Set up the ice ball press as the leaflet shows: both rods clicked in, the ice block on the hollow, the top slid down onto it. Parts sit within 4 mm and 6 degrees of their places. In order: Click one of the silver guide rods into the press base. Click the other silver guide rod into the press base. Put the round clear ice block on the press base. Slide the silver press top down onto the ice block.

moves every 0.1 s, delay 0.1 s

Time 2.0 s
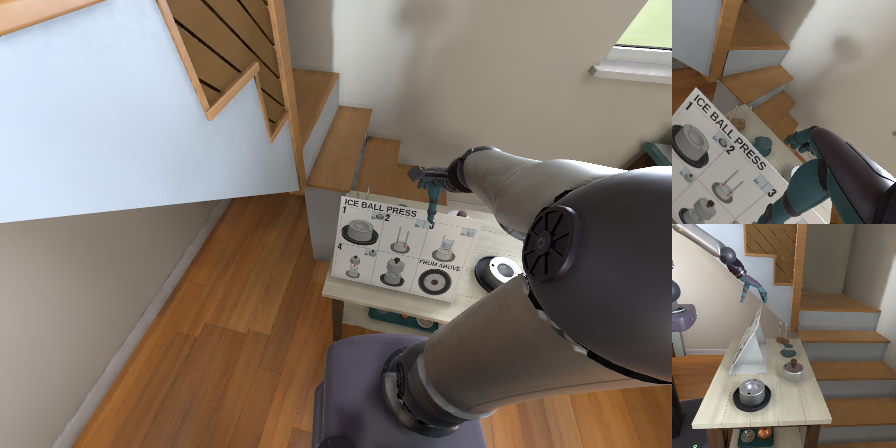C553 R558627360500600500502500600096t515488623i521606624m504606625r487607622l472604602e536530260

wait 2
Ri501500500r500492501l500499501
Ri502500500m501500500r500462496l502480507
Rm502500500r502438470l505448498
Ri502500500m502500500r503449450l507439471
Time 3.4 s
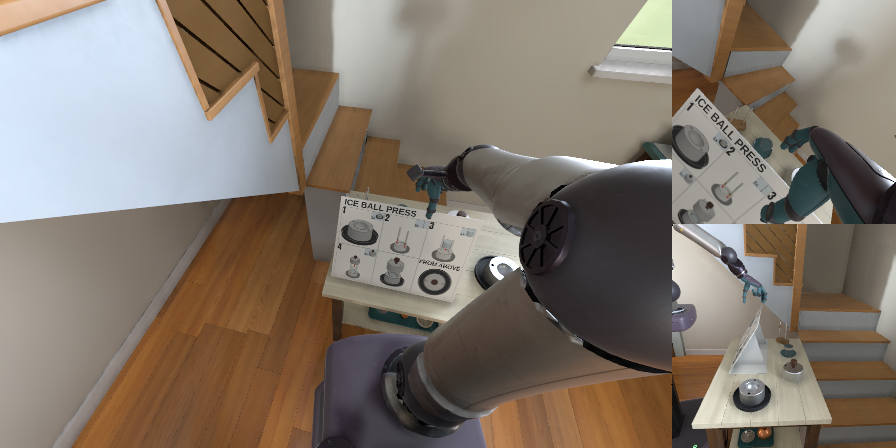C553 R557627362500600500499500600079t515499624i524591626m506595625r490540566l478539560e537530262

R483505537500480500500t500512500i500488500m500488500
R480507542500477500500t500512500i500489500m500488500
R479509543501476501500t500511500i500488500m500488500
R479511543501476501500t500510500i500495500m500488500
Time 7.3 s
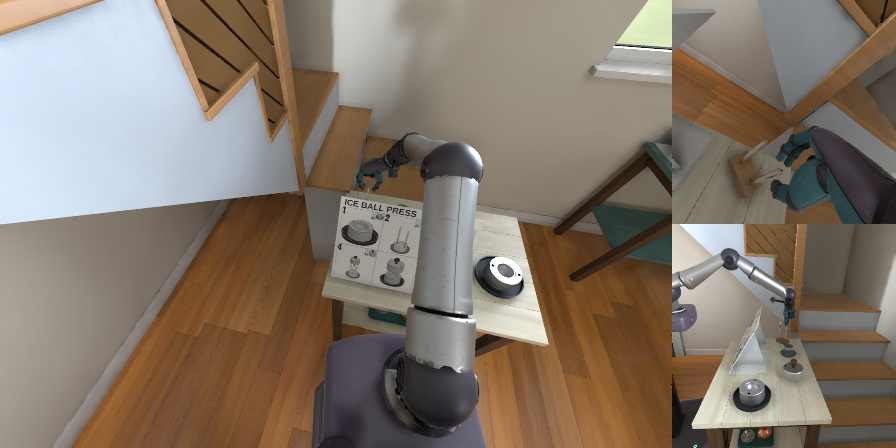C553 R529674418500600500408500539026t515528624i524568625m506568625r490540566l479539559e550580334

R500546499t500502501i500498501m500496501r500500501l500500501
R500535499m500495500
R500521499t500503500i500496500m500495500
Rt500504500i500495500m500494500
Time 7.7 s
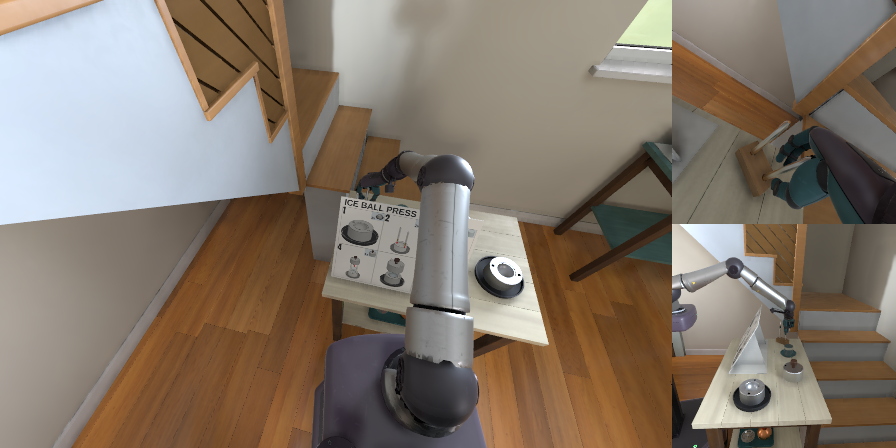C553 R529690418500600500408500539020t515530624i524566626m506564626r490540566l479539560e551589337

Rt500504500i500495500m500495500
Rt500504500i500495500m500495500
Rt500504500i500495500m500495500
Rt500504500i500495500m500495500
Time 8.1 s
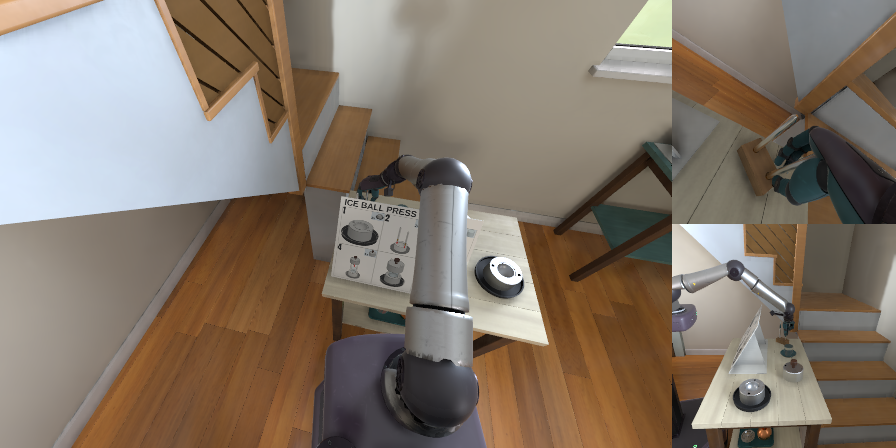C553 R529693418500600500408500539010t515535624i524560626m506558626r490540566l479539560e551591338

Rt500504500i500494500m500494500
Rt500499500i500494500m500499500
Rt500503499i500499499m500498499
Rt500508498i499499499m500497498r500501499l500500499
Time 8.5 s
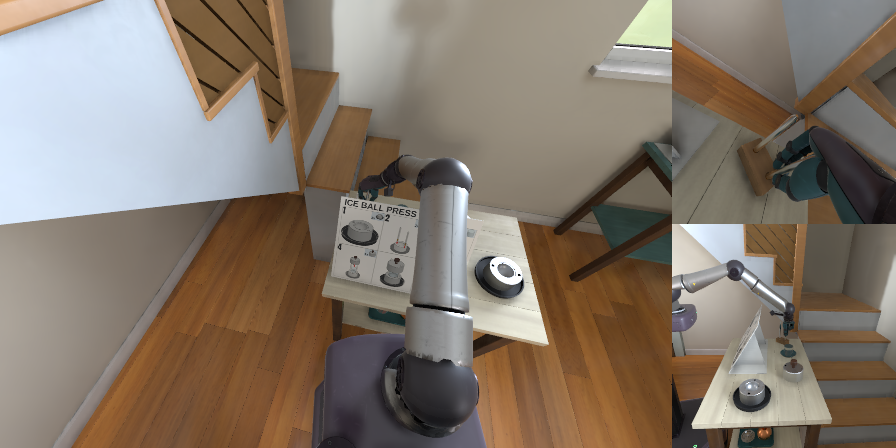C553 R529693418500600500408500539003t516536625i524554626m506554626r490540566l479539560e551591338

Rt500511497i499498499m500496498r500500497l501500497
Rt500509497i499497499
Ri499494498m500495497r500500497l501501497
Rr500500497
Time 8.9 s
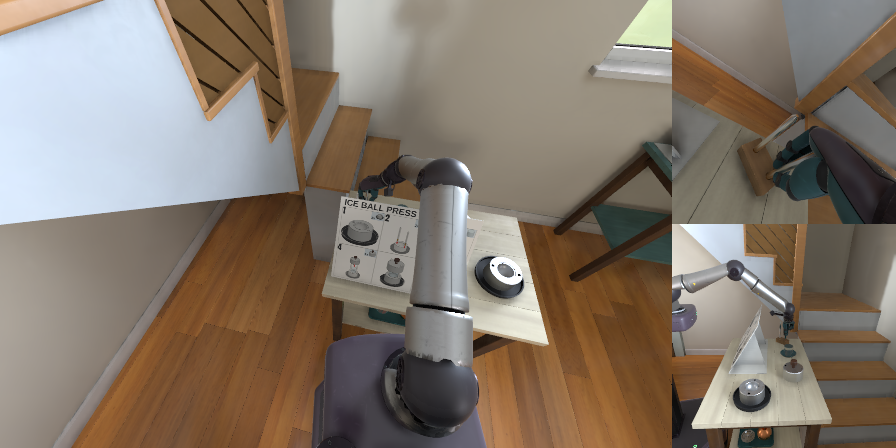C553 R529693418500600500408500539001t516539624i524555626m506554626r490540564l479539557e551591338

R501498499r500500497l500500498
R501489499i499496498m499496498r500500497l500500498
R502477498e496487497
R507462497500501501500r500501497l500501498
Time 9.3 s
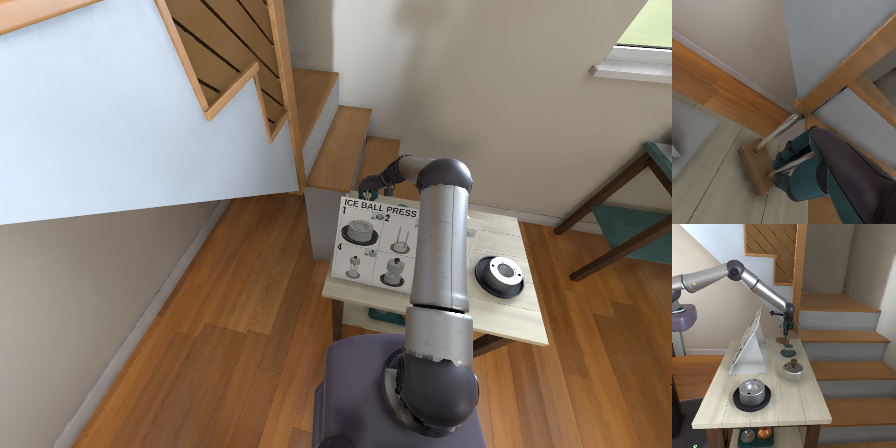C553 R529692418500600500408500539000t516538624i524554625m506553625r491540560l479540555e551590338

R514453495500502500500
R531455491500504500500t500509497i498495498l500501498
R547463486500506500500t501510497i498494498m500496498r499501499
R560474482500508500500t501511496i498493498m500495498r499501499l500501499
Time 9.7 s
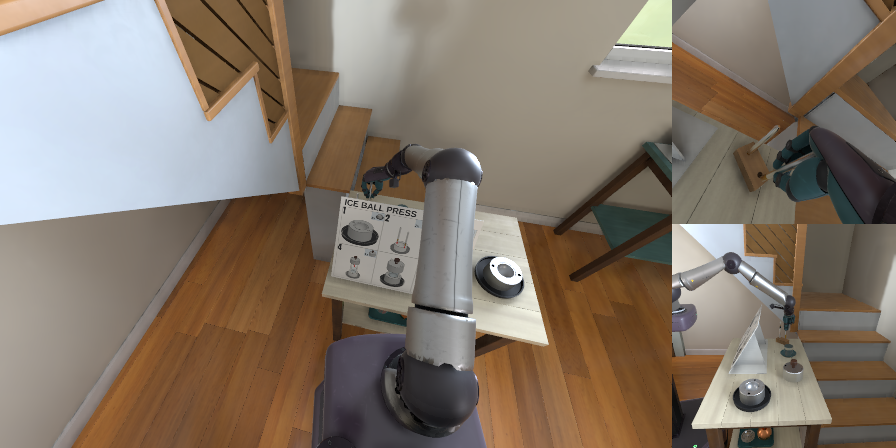C553 R535678416500600500409500541000t516539624i524555625m506552625r491541558l479541552e554579333

R566479480500508501500l500501499
R568483478500509500500r500501499e527484482
R568484476499509500500e526486482
R568486474499509500500e525488482
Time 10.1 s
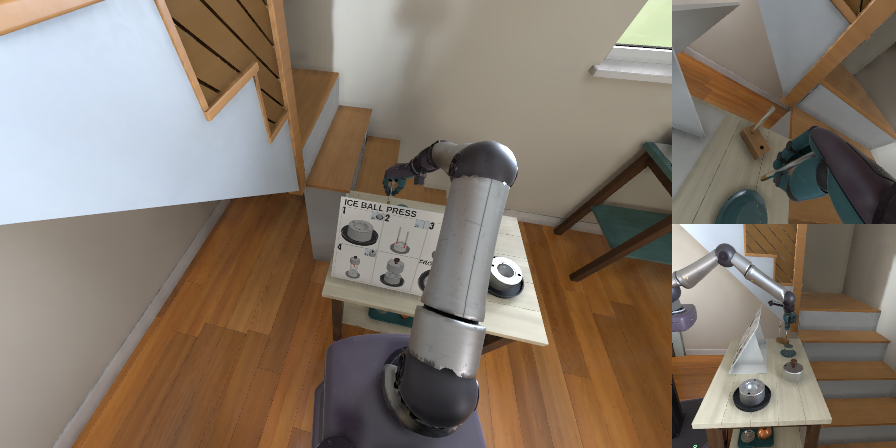C553 R555672410500600500413500549000t516539624i524555626m506552625r490542556l478542551e563573326

R567487472500509500500e526488481
R567489469500509500500e526489480
R566489468500510500500e525490479
R564490466500510500500e525492479
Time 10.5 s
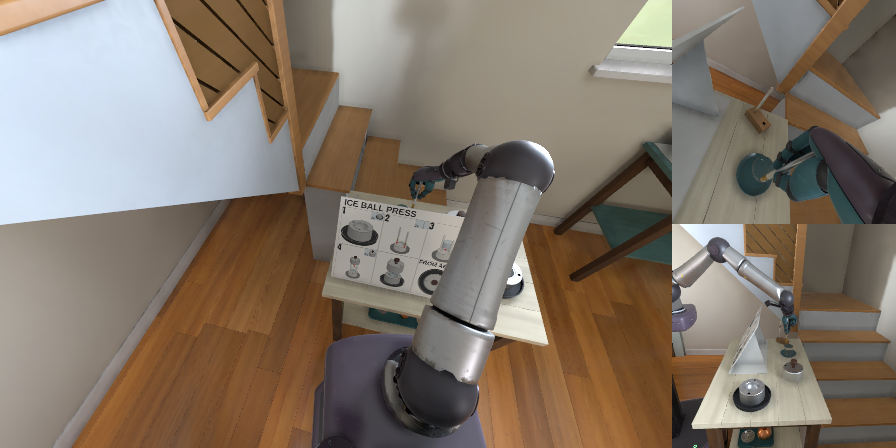C553 R574668403500600500418500557000t516539624i524555626m506552625r490542556l478542551e569570322

R563492464500510500500e524493479
R562493462500509500500e524494479
R562495459500509500500e523495479
R560495458500509500500
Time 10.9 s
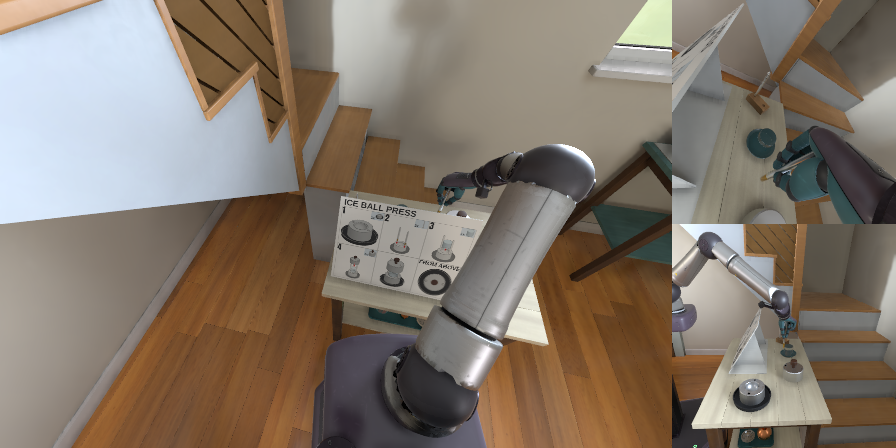C553 R594666392500600500424500566000t516539624i524555626m506552625r490542556l478542551e577567315

R559496456499510500500
R558498454499510500500
R556499452500510500500
R554501451500509500500
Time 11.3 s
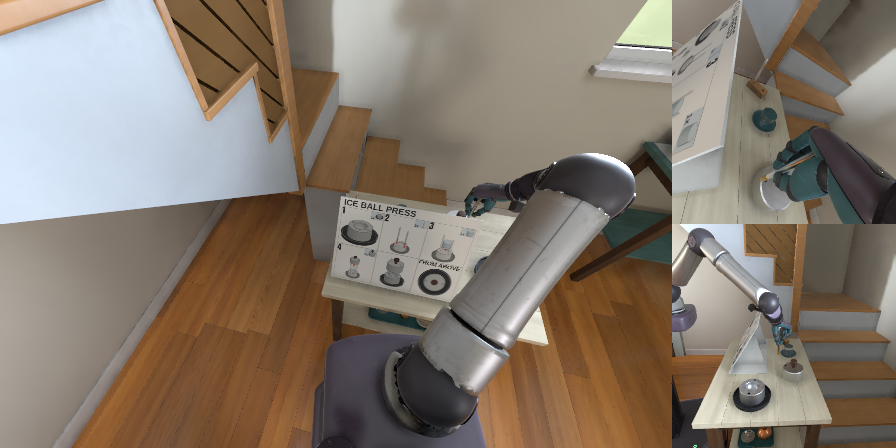C553 R616665377499600500433500574000t516539624i524555626m506552625r490542556l478542551e586565306

R553501450500509500500
R552503448500509500500
R551504447500509500500t500511497i498492497m500497499r500501499
R549505445500509499500
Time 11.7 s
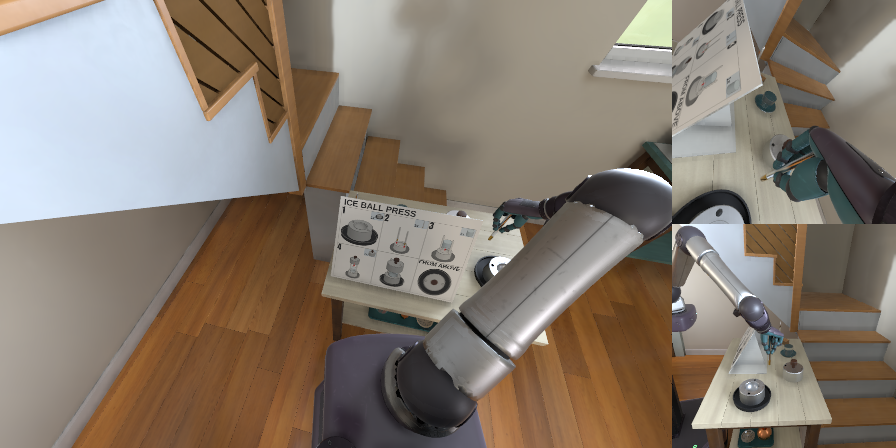C553 R633666361499600500441499581000t516539624i524555626m506552625r490542556l478542551e593566298

R546507446500509499500e520507479
R539515451500508500500e520512483
R532524460500506500500
R520528474500504500500
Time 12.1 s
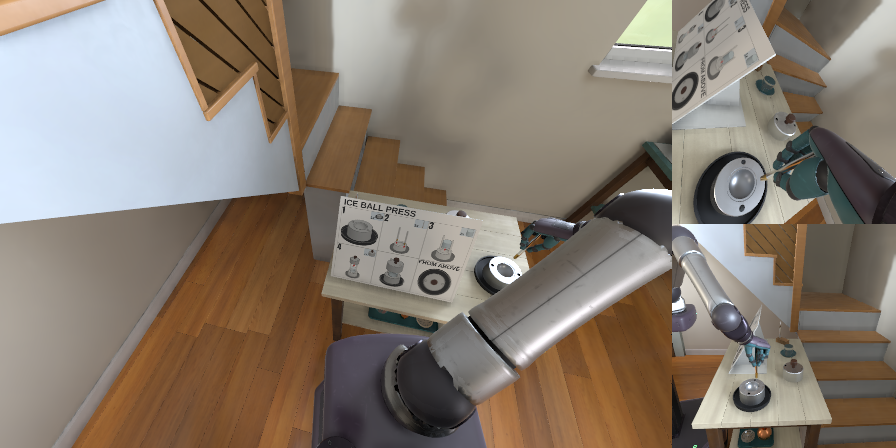C553 R648669345499600500449500586000t515539624i524554626m506552626r490543556l478542551e600570292

R511527485
R504518493
hold
hold
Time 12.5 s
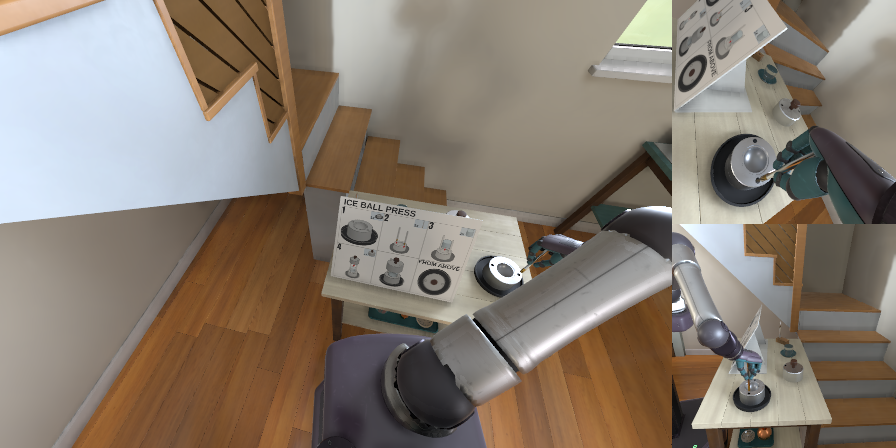C553 R652677340499600500451500587000t515539624i524554626m506552626r490543556l478542551e603574291

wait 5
R498499499
hold
R497499500
hold
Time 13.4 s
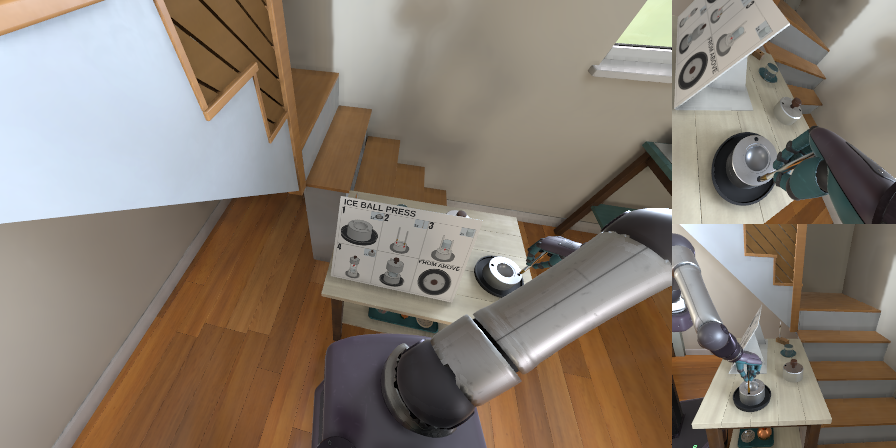C553 R652678340500600500451500587000t515539624i524554626m506552626r490543556l478542551e603574291

hold
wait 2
R499500498
R499502498
R498504498
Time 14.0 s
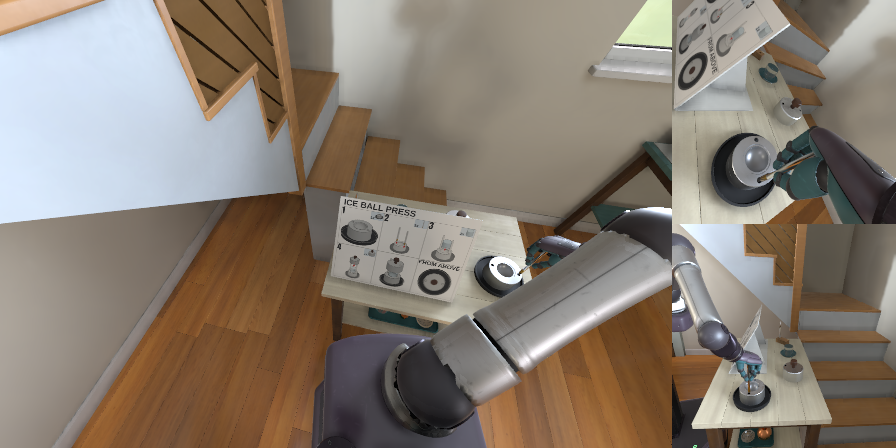C553 R651678340500600500451500587000t515539624i524554626m506552626r490543556l478542551e603574291

R498506499
R499506499
R499507499
R499506499
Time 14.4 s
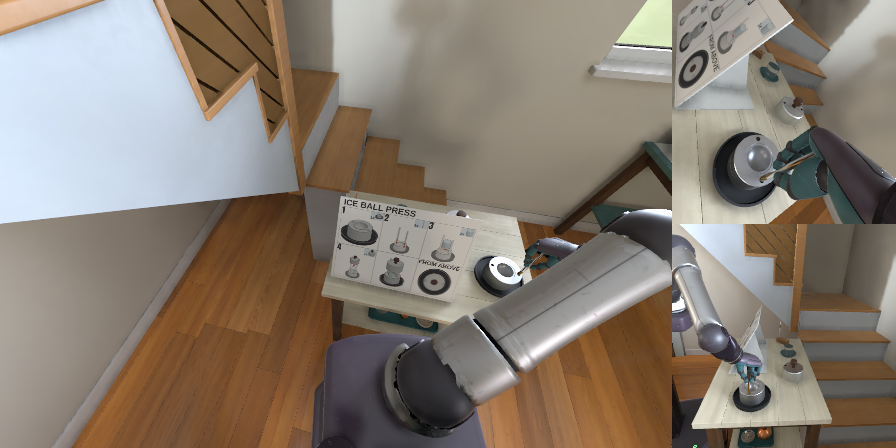C553 R651680340500600500451500587000t515539624i524554626m506552626r490543556l478542551e603575291

R499505499
hold
hold
hold
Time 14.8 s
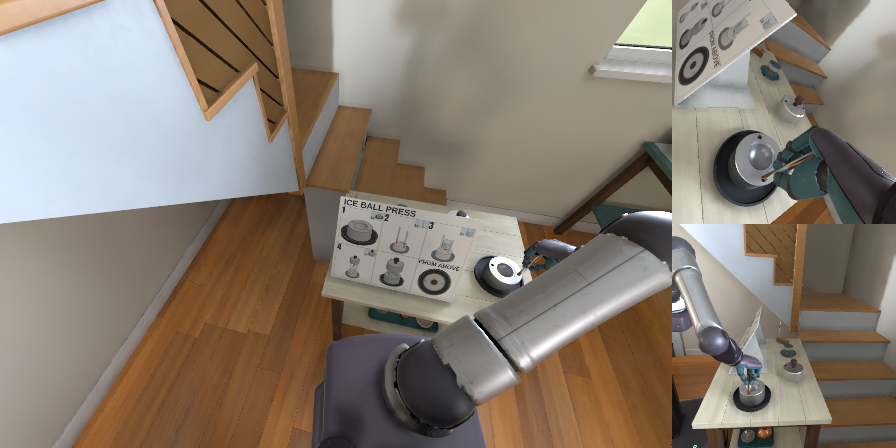C553 R651682340500600500451500587000t515539624i524554626m506552626r490543556l478542551e604576291

R499503499
R500507498
R500510498
R500512498
R499511499
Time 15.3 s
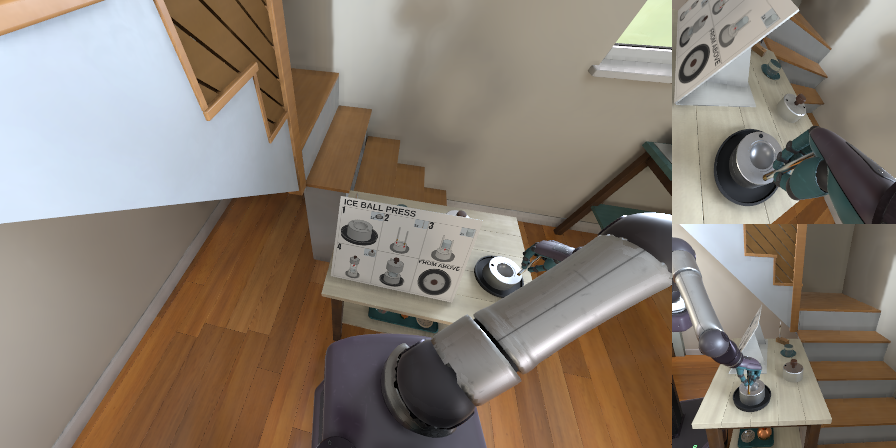C553 R651684340500600500451500587000t515539624i524554626m506552626r490543556l478542551e605577291

R499510499
R499510499
R499512499
hold
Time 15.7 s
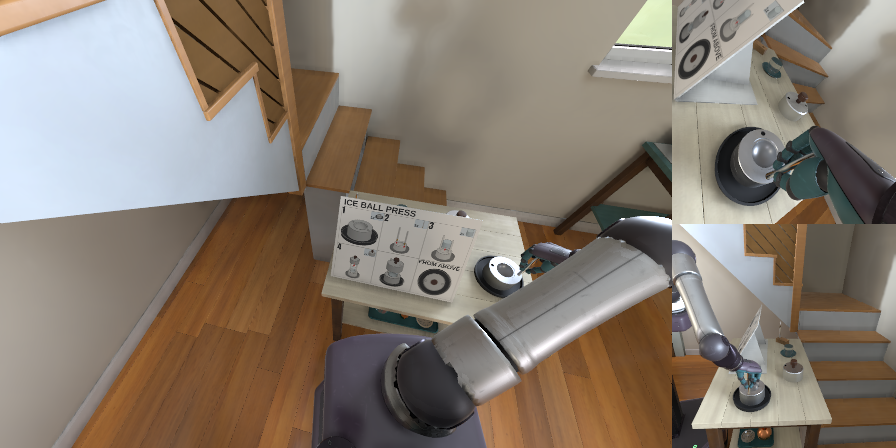C553 R652686340500600500451499587000t515539624i524554625m506552625r490543556l478542551e606579292

hold
R499505499
R499502499
R499499499t502511496m500499500
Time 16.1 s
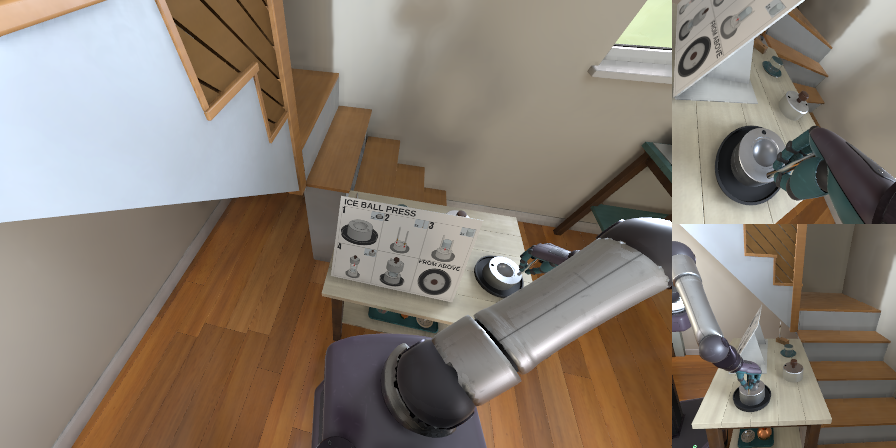C553 R652687340500600501451499587000t515539624i524554625m506551625r490543556l478542551e607580292

R499497499
R499497499
hold
hold
hold
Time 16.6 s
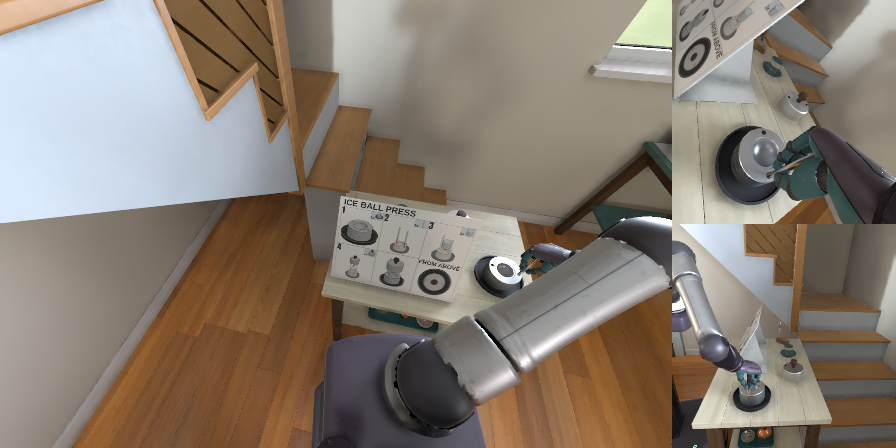C553 R651687340500600500451500587000t515539624i524554625m506552625r490543556l478542551e606579291

hold
R498496499
hold
R499495500
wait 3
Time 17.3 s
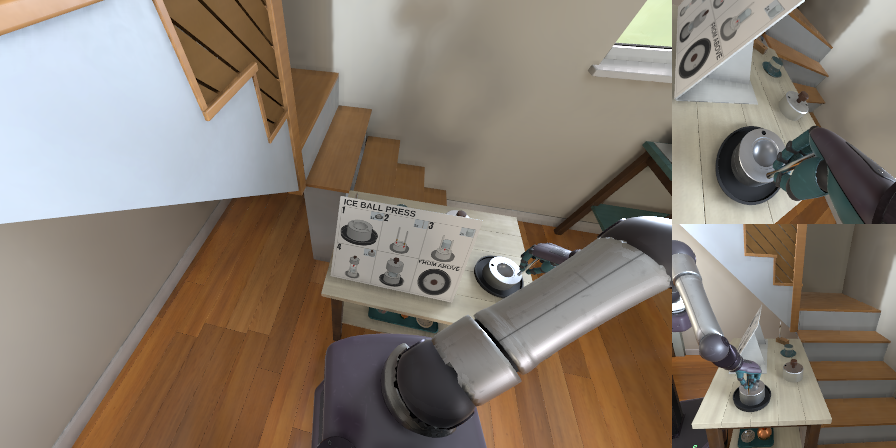C553 R651687340500600500451500587000t515539624i524554626m506552626r490543556l478542551e606579291

hold
R499499499
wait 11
R499499499t502509497i498493497
Rt501503499i499497499m500499500
Rt500499500i500501500m500501500
Rt500497500i500503500m500503500
Rt500495500i500505500m500506500
Rt500491500i500509500m500513500r500499502l500499501
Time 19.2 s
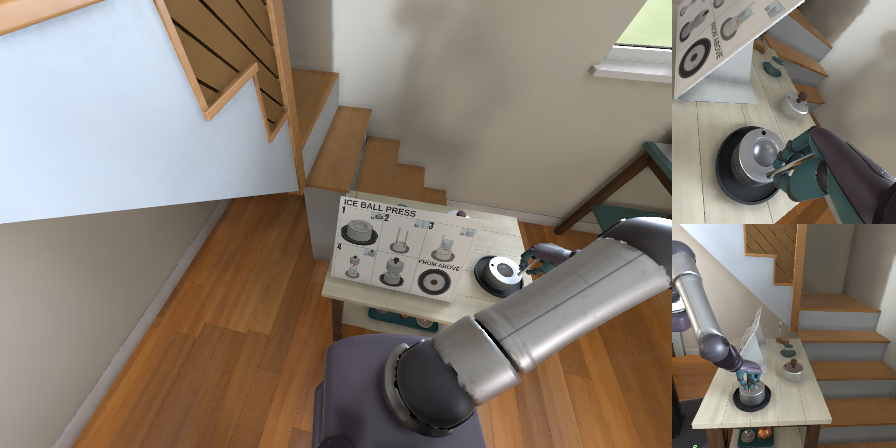C553 R651687340500600500451500587004t515537624i524557626m506553625r490543556l478542551e606579291

Rt500494500m500513500r500498506l501498505
Rt500497500i500504500m500506500r500499504l500498504
Ri499500500m501500500r500499506l500499506
Ri500499500r500499505l500499504
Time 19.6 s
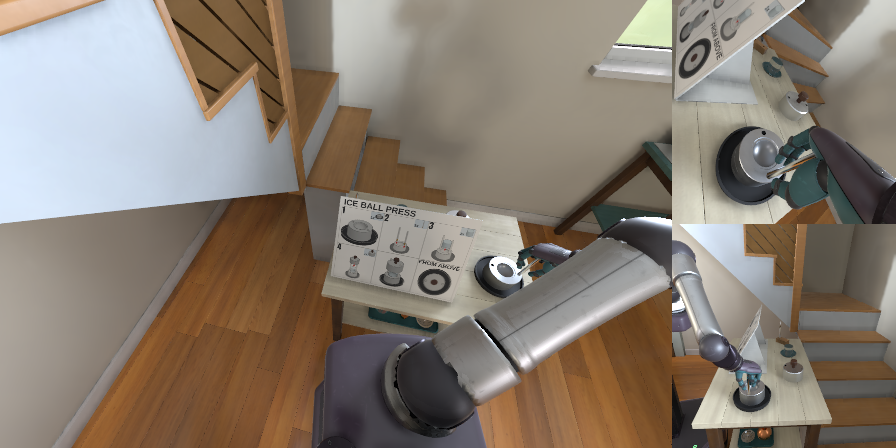C553 R651687340500600500451500587020t515530624i524564626m506566626r490541560l478540555e606579291

Rm500498500r500499505l501499503
Rr500500502l501500501
Rl501500501
Rl500500501
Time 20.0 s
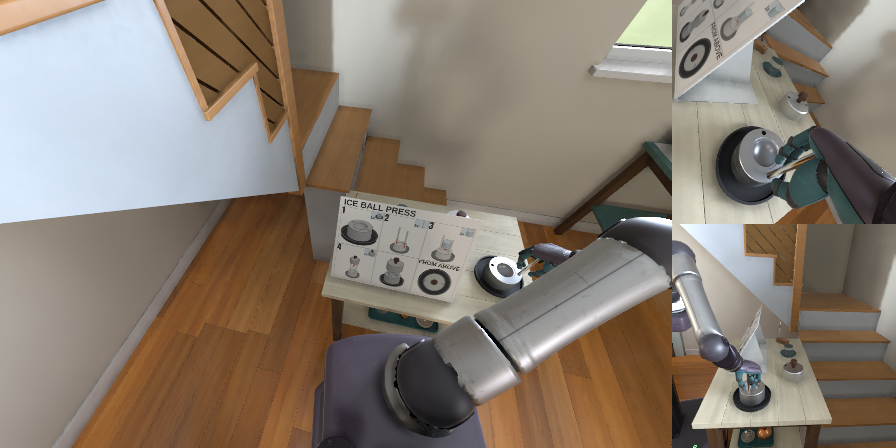C553 R651687340500600500451500587019t515530624i524563626m506563626r490540566l479539560e606579291

hold
R499498499t500496500i500504500m500505500
R499487499t500493500i500507500m500507500
R498473500t500494500
R499455500
R498441500
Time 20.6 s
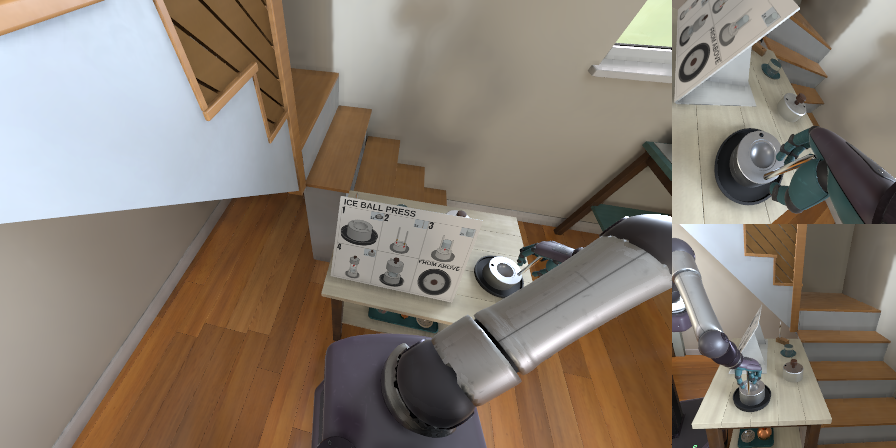C553 R651680340500600500451500587032t515523624i524570626m506570626r490540566l479539560e604575291

R496433502
R491432506500498500500
R480445517500495500500
R468461530500491500500
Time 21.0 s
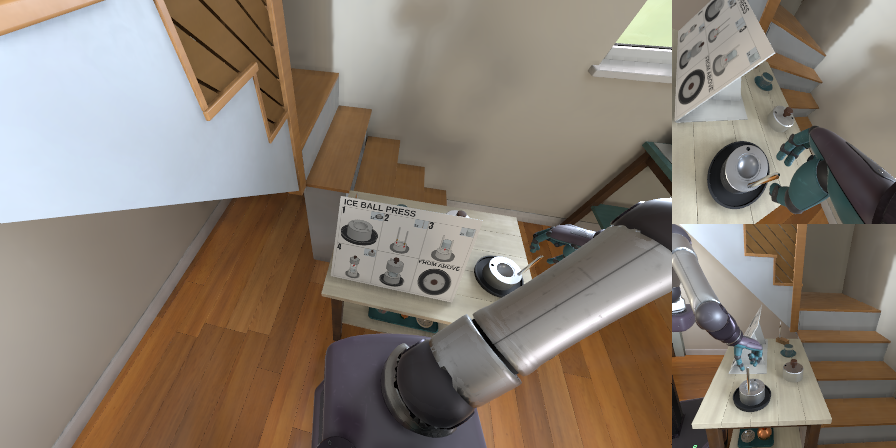C553 R649660342500600500449500586032t515523624i524570626m506570626r490540566l479539560e597564289

R456478541500487501500e478488519
R449489548500485500500
R444495550500484500500
R442497550500484500500
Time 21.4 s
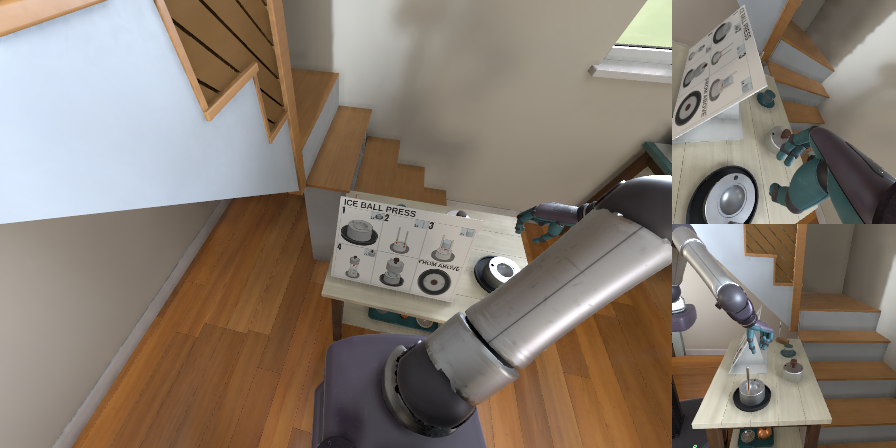C553 R637655354500600500439500579032t515523624i524570626m506570626r490540566l479539560e592561293

R440498548500484500500
R439498547500484500500
R437498545500483500500
R436498544500483500500
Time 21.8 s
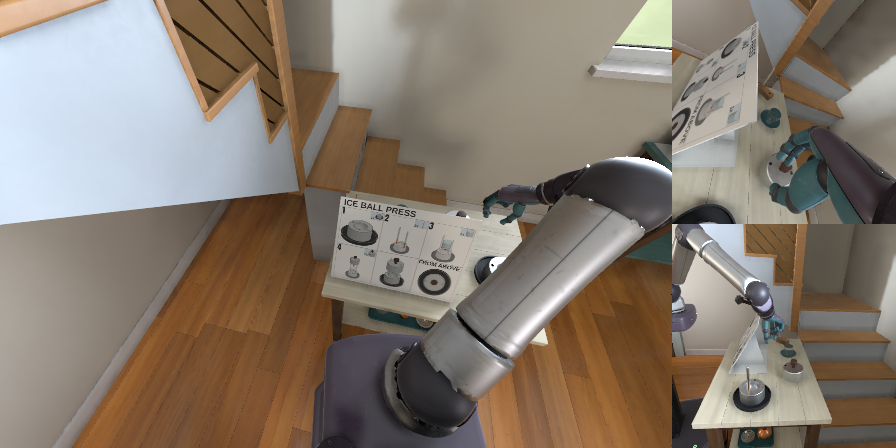C553 R618654370500600500426500567032t515523624i524570626m506570626r490540566l479539560e586561301

R435498541500483500500
R434498539500484500500
R433498537501484500500e475505524
R432498536501483500500
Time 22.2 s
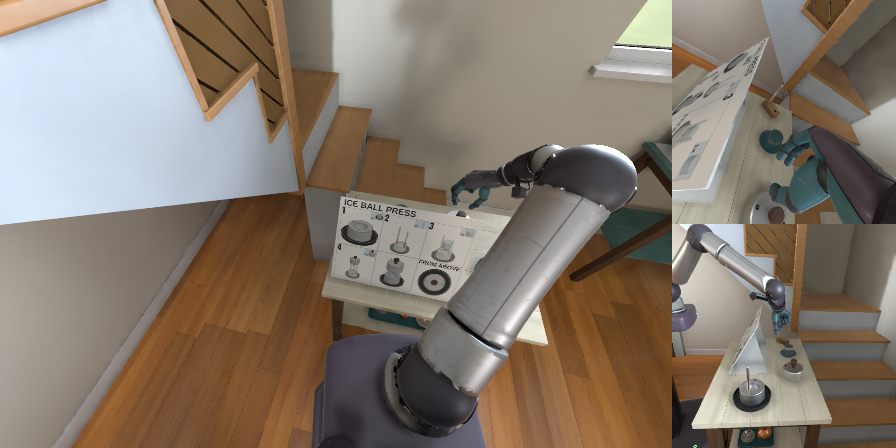C553 R598654383500600500414500552032t515523624i524570626m506570626r490540566l479539560e579562308

R430498534500483500500
R430498532500483500500
R429498529500484500500
R428498527500484500500
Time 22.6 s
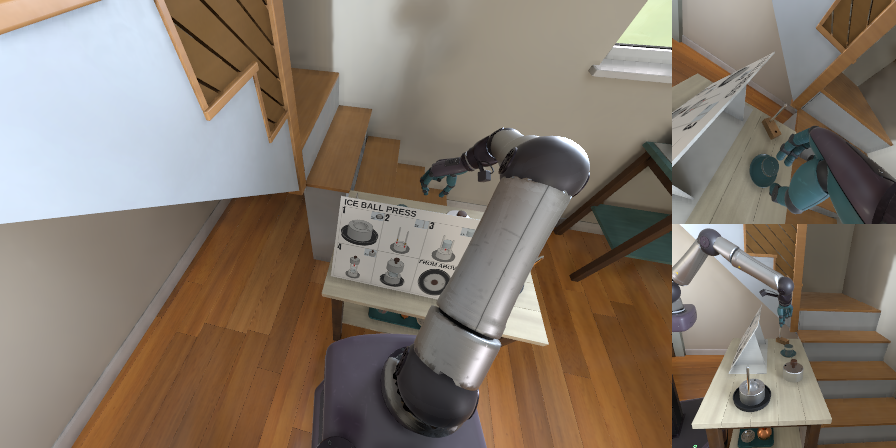C553 R573653396500600500406500533032t515523624i524570626m506570626r490540566l479539560e569564317

R427498524500484501500
R426498522500483501500
R426499520501483500500
R426498519501484500500
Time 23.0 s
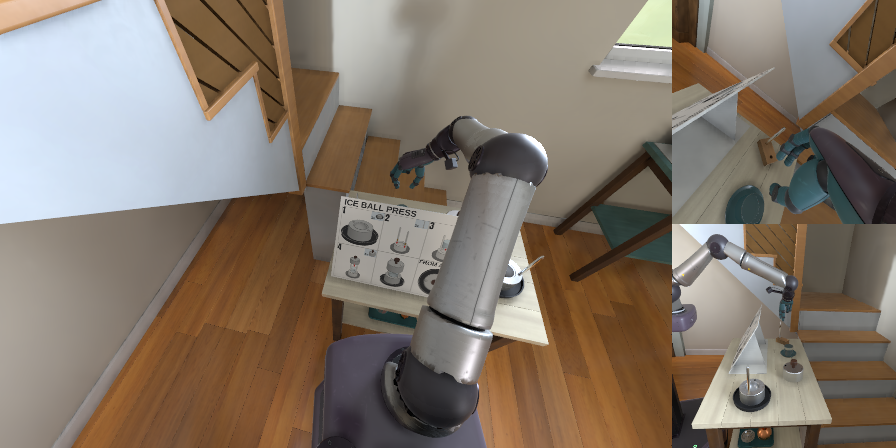C553 R553653403500600499401500517032t515523624i524570626m506570626r490540566l479539560e563567322

R425499517500484500500e465517522
R426500515500485500500e464520522
R435511512500486500500e467524522
R447523509500489500500
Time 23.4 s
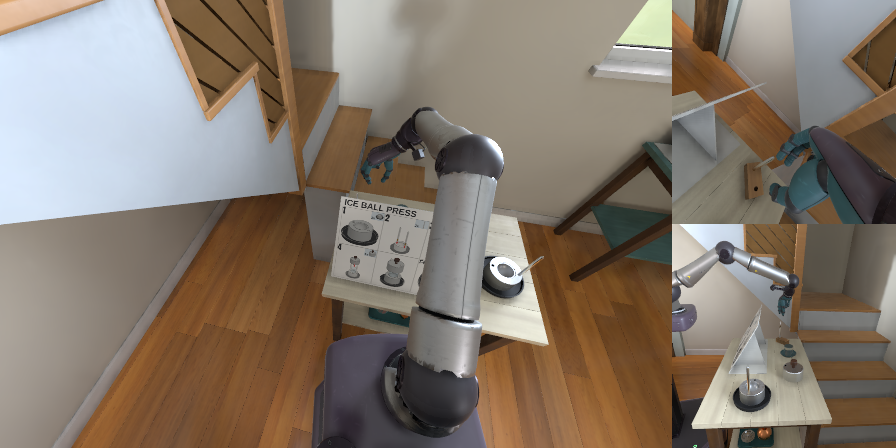C553 R530653409500600500400500500032t515523624i524570626m506570626r490540566l479539560e553572329

R466530506500493500500
R482530503501496501500
R493521500
hold
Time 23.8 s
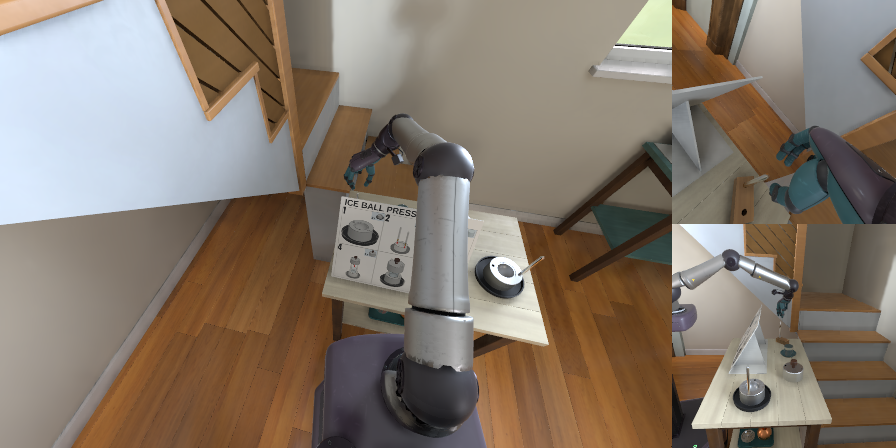C553 R519662411500600499400500491032t515523624i524570626m506570626r490540566l479539560e547579334

hold
R500500499500500500500
hold
hold
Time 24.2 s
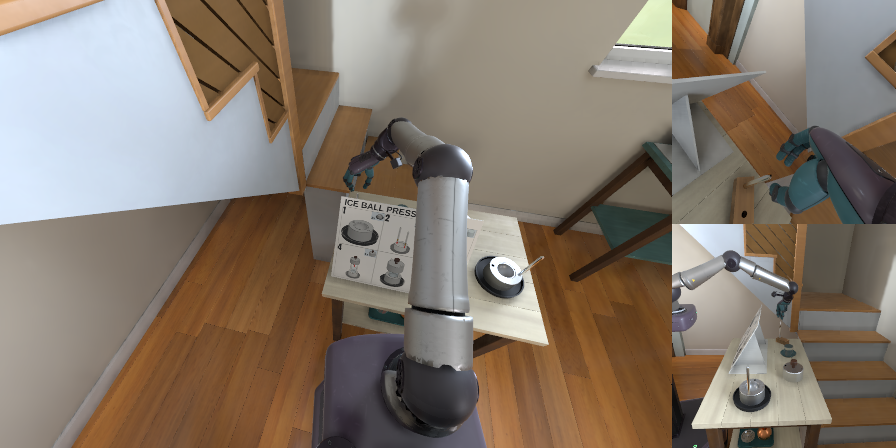C553 R518664411500600500400500491032t515523624i524570626m506570626r490540566l479539560e547581335

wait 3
R502499499
hold
hold
R502500498
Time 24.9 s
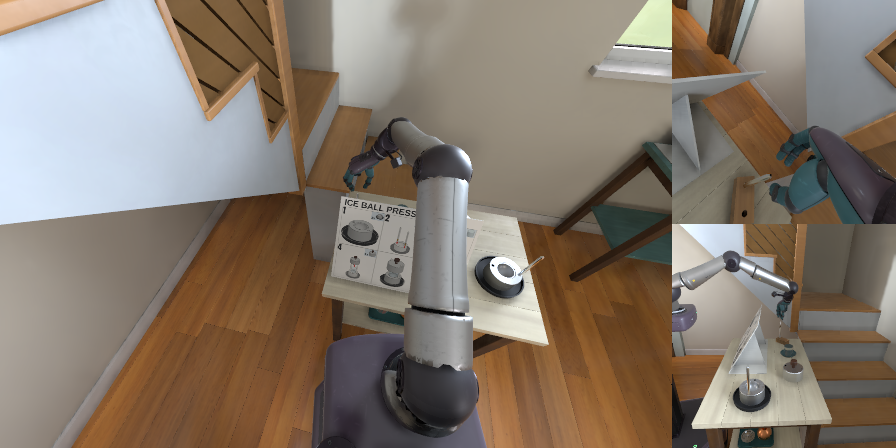C553 R518664411500600500400500491032t515523624i524570626m506570626r490540566l479539560e546581335

hold
hold
hold
R501509499t500504500i500496500m500496500
R501522498t501505499i499497499m500497499l500500499
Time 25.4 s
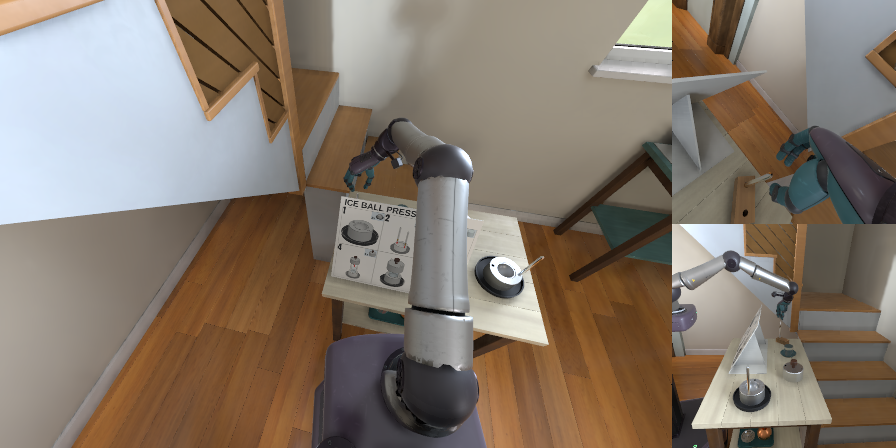C553 R519664411500600500400500491032t515523624i524570626m506570626r490540566l479539560e547581335

R501537498t500503500i500497500m500497500l501500500
R501548498t500504499i500498499m500498499
R501554499t500498500i500501500m500501500
R501556499t500503500i500498500m500498500l500500499
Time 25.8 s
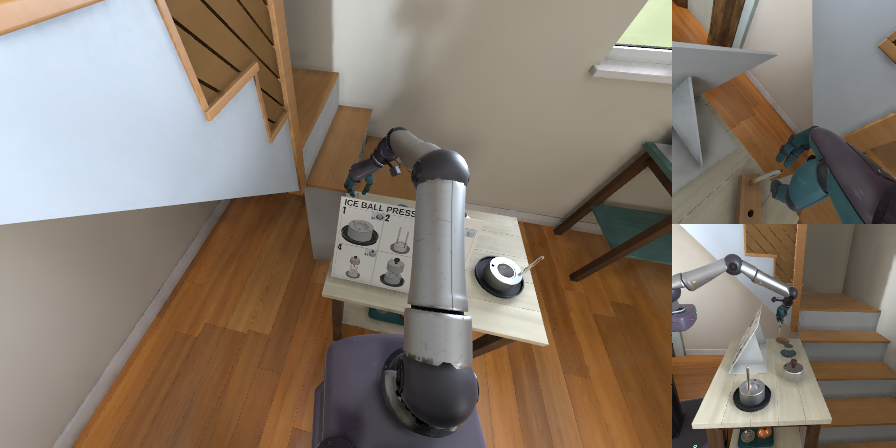C553 R519676411500600500400500491023t515528624i524566625m506566625r490540566l479539560e547588338

R501548499i500497501m500496501l499500500
R500537498i500496500
R500522498t500503500i500495500m500495500l500500501
R500511498t500503501i500494500m500494500
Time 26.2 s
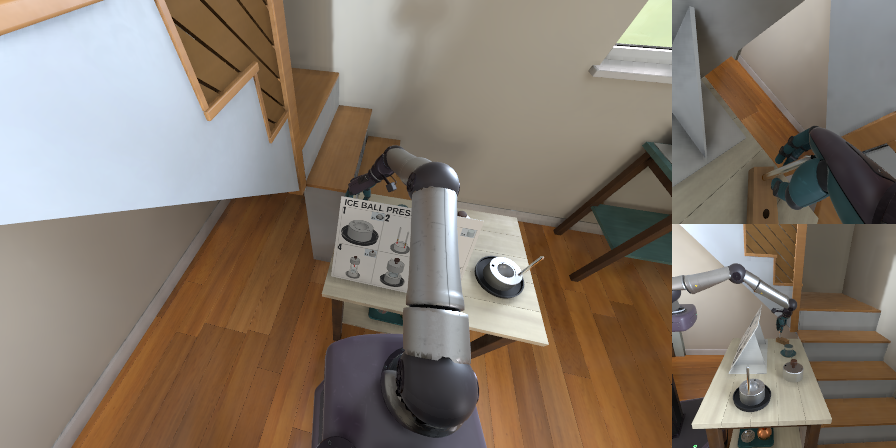C553 R519690411500600499400500491018t515530624i524564626m506563626r490540566l478539559e548595340

Ri500495500m500494500
Rt500504500i500494500m500494500
Rt500506500i500494500m500494500
Rt500506500i500494500m500494500
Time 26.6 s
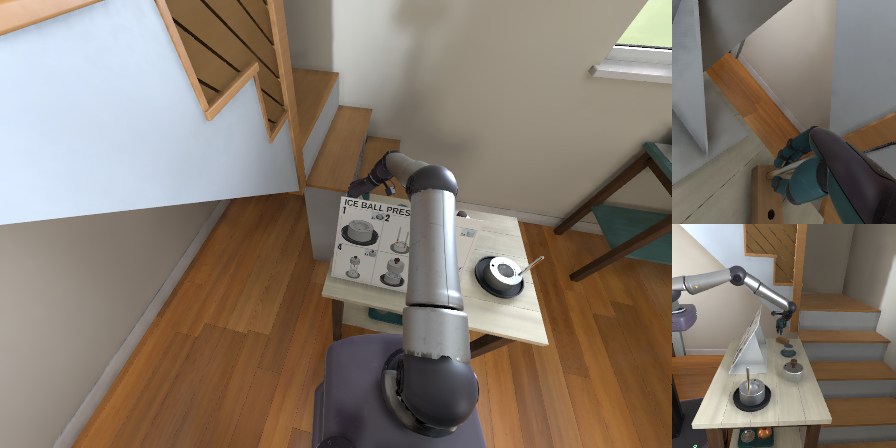C553 R519693410500600500400500491006t515535625i524556626m506555626r490540566l479539560e548597340

Rt500502499m500498499
Rt500505498i499498499m500497498l500500499
Rt501510496i499497498m500496497r500500497l501500497
R501499499t501509497
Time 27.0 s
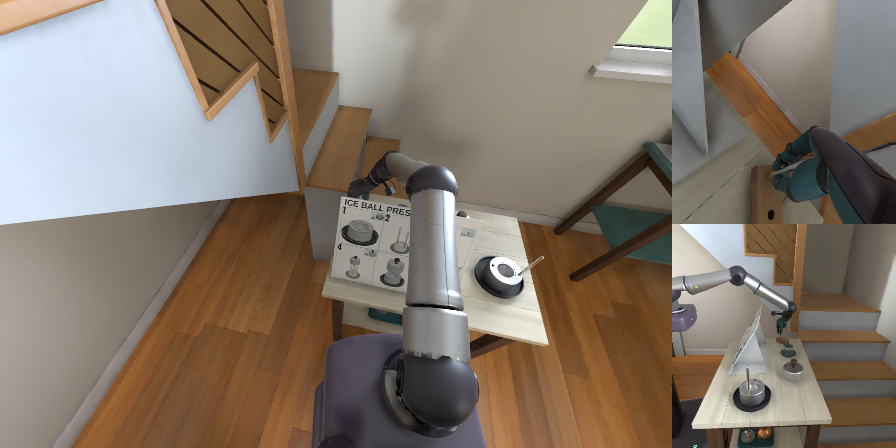C553 R519693410500600500400500491002t515536625i524553626m506553626r490540566l479539560e548597340

Rr500500497l501501497
Rt500507498r500500497l501500497
Rl500500498
Rr500500497l500500498
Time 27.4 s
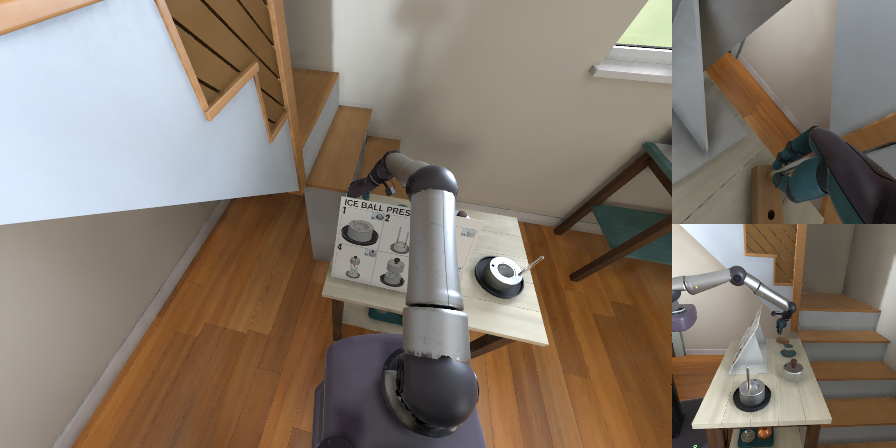C553 R519693410500600500400500491001t516537624i524554625m506553625r490540561l479539555e548597340

R500497499
R500488499r500501497l500501498
R502476499
R508461498500501500500
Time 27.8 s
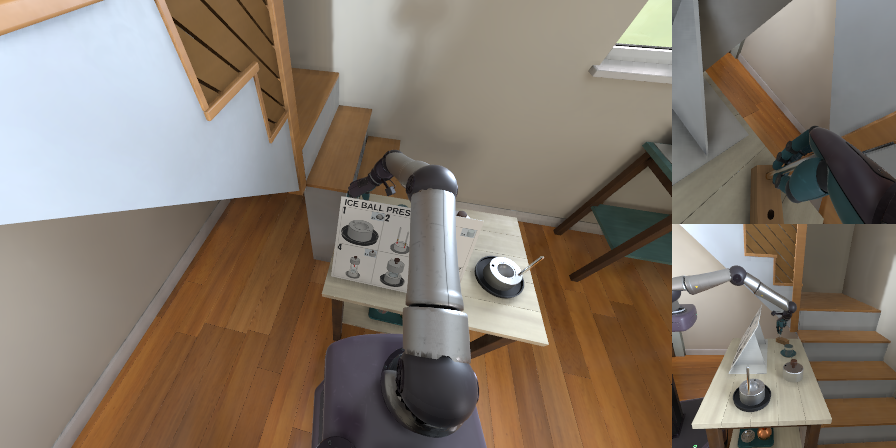C553 R519691410500600500400500491001t516537624i524554625m506553625r491541558l479540553e548595340

R517452496500503500500r499501499l500501499
R534456492500506500500t500508497i498496498e514466486
R550466489500509500500t500509497i498495498m499495497r499501499l500501499e521469484
R563476486500511500500t500510497m499494497r500501499
